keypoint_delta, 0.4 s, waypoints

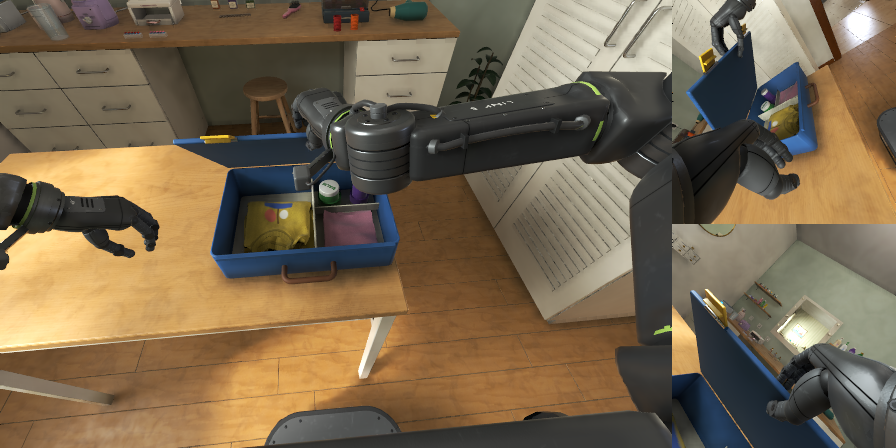R -48 262 392, -27 80 53, -37 -60 72, 23, tips 12 22 105, 18 57 105, 4 57 106, -11 57 102, -23 58 91. L -320 381 250, 0 100 0, -84 0 -55, 16, tips 13 -25 104, 18 -53 105, 4 -54 105, -10 -54 102, -23 -56 92. Base. Camera 543, 0 79 62, 100 0 0

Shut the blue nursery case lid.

R506535464491489515496491506t500501499i500500500m500500500r500500500l500500500 L500500500503500503496500498t500500500i501500500m500500500r500500500l500499500 B500500500
